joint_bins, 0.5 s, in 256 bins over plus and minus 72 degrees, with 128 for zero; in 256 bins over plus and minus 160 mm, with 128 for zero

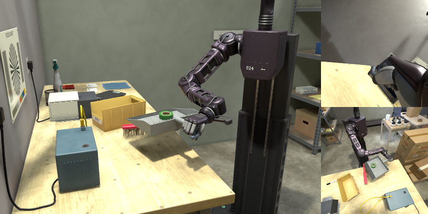R joints 53 21 -74 86 -16 -71 84, 641 -58 119, 56 -13 -82, 81 -12 57, 0, tips 29 55 85, 17 35 53, 5 33 55, -8 29 53, -18 27 52. Torso joints 803. Camera 1487 415 556, -78 -55 -30, -58 82 0

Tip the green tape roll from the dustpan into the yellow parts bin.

126 167 132 159 138 142 125 0 128 128 128 128 128 129 128 129 127 128 128 128 128 127 128 127
